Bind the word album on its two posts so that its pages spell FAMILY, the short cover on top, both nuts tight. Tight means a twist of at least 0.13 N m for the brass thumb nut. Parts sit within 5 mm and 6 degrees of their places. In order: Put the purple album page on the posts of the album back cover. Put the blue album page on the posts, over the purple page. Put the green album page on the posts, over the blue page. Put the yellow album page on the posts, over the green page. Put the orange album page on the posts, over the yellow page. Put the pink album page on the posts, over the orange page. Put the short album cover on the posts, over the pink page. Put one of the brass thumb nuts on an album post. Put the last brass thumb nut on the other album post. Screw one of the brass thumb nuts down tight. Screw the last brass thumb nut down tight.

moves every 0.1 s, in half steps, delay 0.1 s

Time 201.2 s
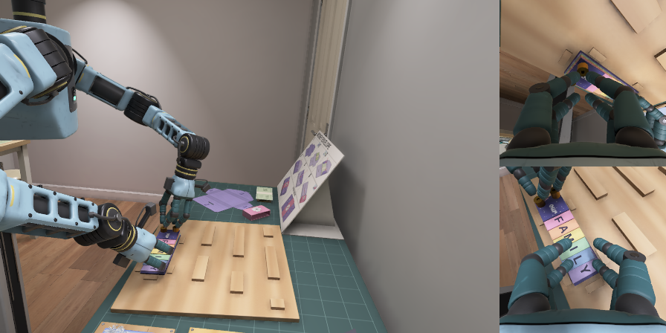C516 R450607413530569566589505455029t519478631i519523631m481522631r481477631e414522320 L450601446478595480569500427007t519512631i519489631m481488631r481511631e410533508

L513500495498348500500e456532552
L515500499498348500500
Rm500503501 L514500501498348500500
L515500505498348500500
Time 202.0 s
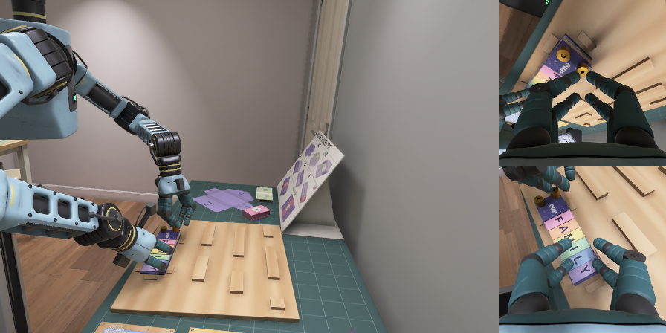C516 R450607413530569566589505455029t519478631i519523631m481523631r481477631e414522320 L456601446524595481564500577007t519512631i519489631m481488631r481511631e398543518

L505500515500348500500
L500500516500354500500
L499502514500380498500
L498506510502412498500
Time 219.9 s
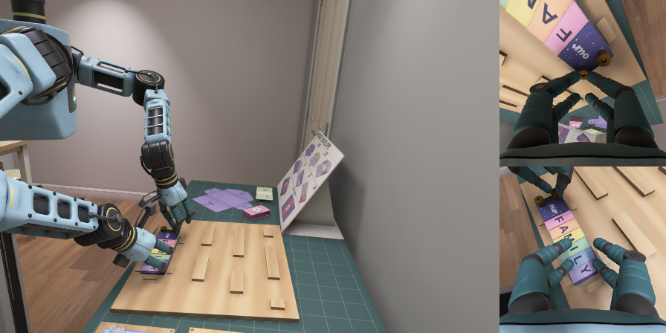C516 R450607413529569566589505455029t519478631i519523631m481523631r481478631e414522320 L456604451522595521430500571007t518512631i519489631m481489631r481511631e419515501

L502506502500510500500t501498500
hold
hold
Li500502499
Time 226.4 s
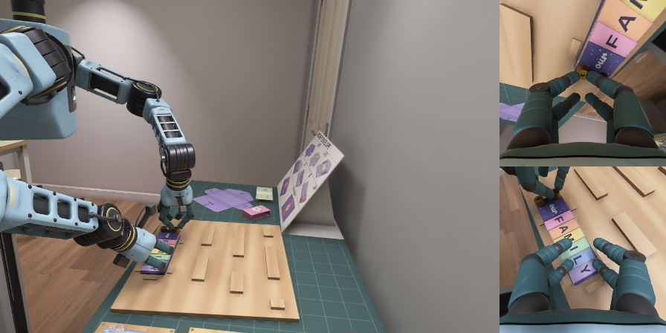C516 R450607413530569566589505455029t519478631i519523631m481523631r481478631e414522320 L452604452492595529404501470008t519512631i519488631m481489631r481511631e417522494

L515506497502656500500
L511506496502638500500
L509506498502608500500t499499501e502476529
L506506499502570502500e500488520
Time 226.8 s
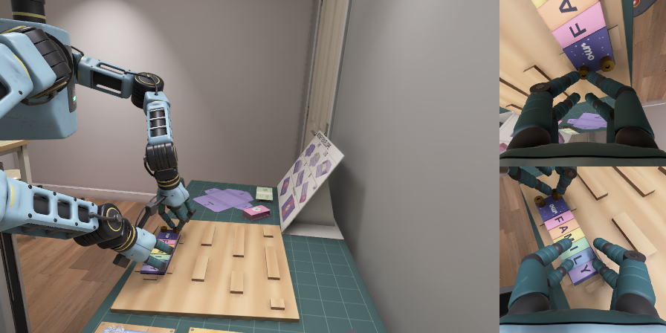C516 R450607413529569566589505455029t519478631i519523631m481523631r481478631e414522320 L455604451517595526415501552008t519512630i519488631m481489631r481511631e419516499

L504506501500538502500i500502499
L502506502
hold
hold
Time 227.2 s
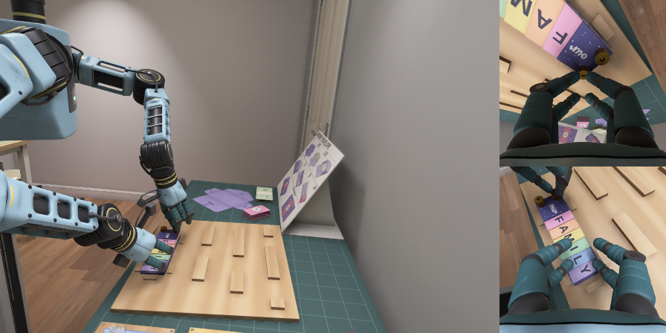C516 R450607413530569566589505455029t519478631i519523631m481523631r481478631e414522320 L456604450523595520435500576007t518512631i519489631m481489631r481511631e419514502

hold
L501498504500496500500
L501490504500488500500
L499488506500468500500t501499500
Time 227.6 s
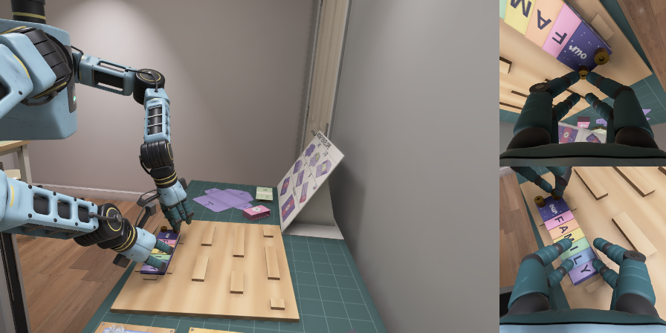C516 R450607413529569566589505455029t519478631i519523631m481523631r481478631e414522320 L456603451523595520434500575007t518512631i519489631m481489631r481511631e419514502

L496490507500444500500i500501500
Rr500498500 L490494508500410500500i500499500
L486498507500382500500
L485500505502378500500t500501500
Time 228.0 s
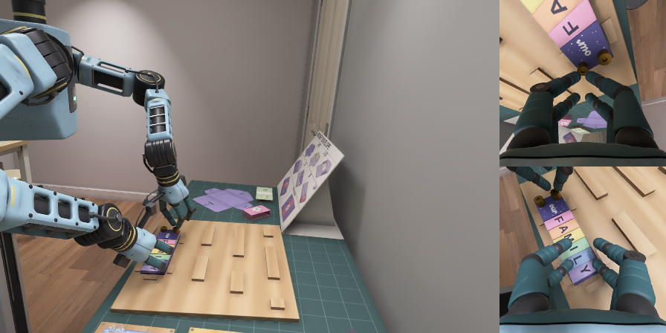C516 R450607413529569566589505455029t519478631i519523631m481522631r481477631e414522320 L455602452515595526413500549005t519511631i519489631m481489631r481511631e419515500

L489500504502412500500
Rr500499501
hold
L498500500
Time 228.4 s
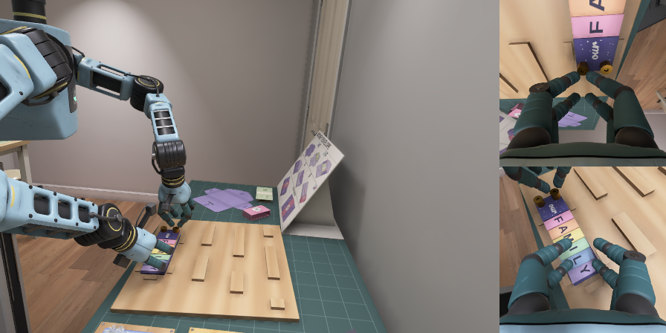C516 R451607413530569566589505455029t519478631i519523631m481522631r481477631e414522320 L453602452501595531400500504007t519512631i519489631m481489631r481511631e418519496

hold
Rr500499501
R500500500500500500500 L500500502500500500500
Rm500504502
hold
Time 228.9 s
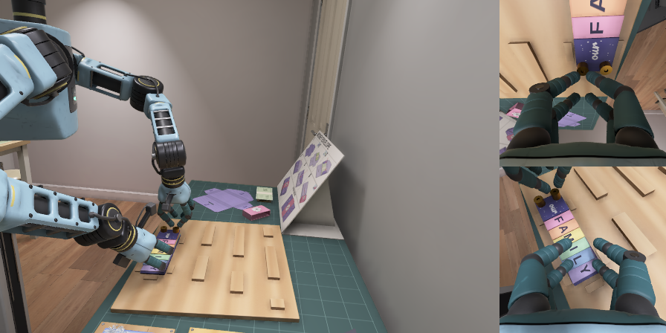C516 R450607413529569566589505455029t519478631i519523631m481522631r481477631e414522320 L453602452501595531400500503007t519512631i519489631m481489631r481511631e418519496

hold
hold
R498504502r500501500 L494500501500476500500
R498506502 L490500500500446500500
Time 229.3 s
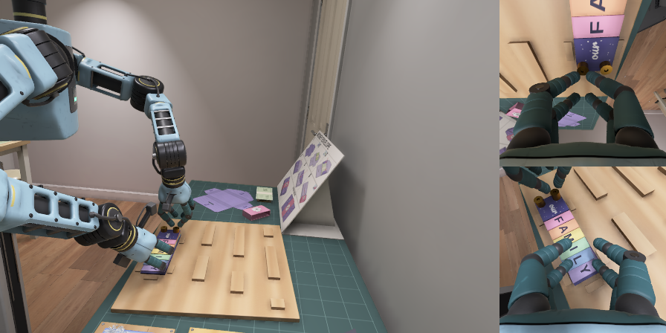C516 R451607413529569566589505455029t519478631i519523631m481523632r481476632e414522320 L453602452501595531400500503007t519512631i519489631m481489631r481511631e418519496

R498510502 L486500499500408500500
R498512500m500504500r500501499 L484500497500380498500
Rm500503500 L485500493500362498500
R500512500 L486500491500354500500
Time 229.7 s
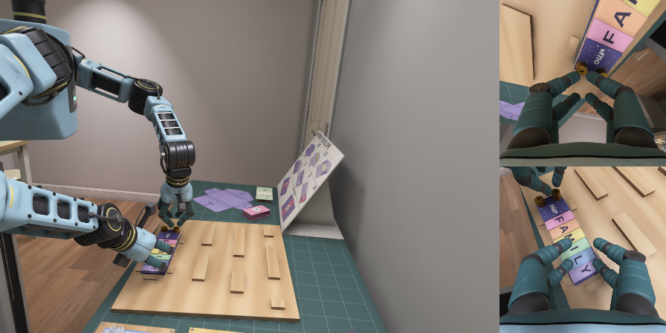C516 R450607413530569566589505455029t519478631i519523631m481523631r481477631e414523320 L451602452486595527411500454007t519512631i519489631m481489631r481511631e418521495

L488500489500350500500
L492500488500350500500
L495500487500350500500
L499500485500350500500
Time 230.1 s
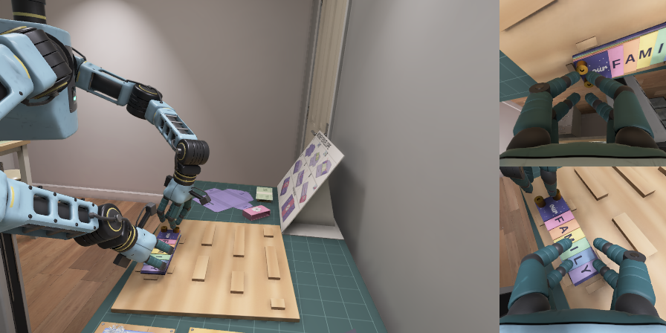C516 R451607413530569566589505455029t519478631i519523631m481523631r481477631e414523320 L449602449471595508475500403007t519512631i519489631m481489631r481511631e416525497

Rm500502501 L501500484500348500500
Rm500502502 L505500485500348500500
Rr500501501 L509500488500348502500
Rr500502501 L510500490498350502500e463526566
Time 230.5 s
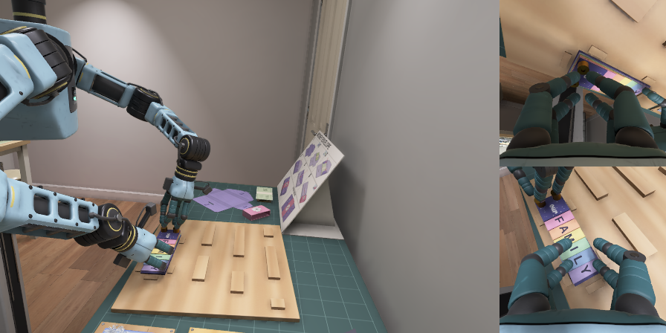C516 R451607413530569566589505455029t519478631i519523631m481523631r481477631e414523320 L450602446475595483556500417007t519512631i519489631m481489631r481511631e413529507

Rm500502502 L513498495498350502500
L515500497498350500500
Rm500501501 L516498500500350500500
L514500501498354500500
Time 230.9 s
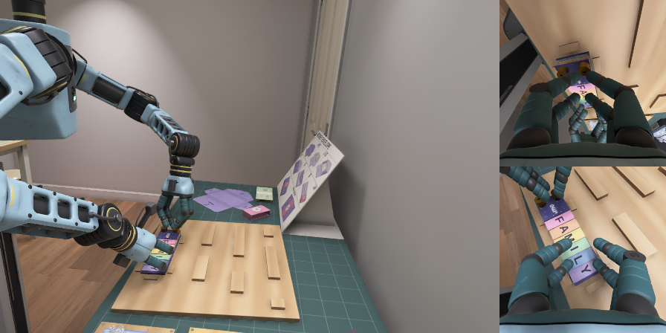C516 R450607413530569566589505455029t519478631i519523631m481523631r481477631e414523320 L452602445496595470599500487007t519512631i519489631m481489631r481511631e407532517

L512502503498380502500
L508506502498412500500
Rr500502500 L504512501498450500500
Rm500500501 L502516500500476500500
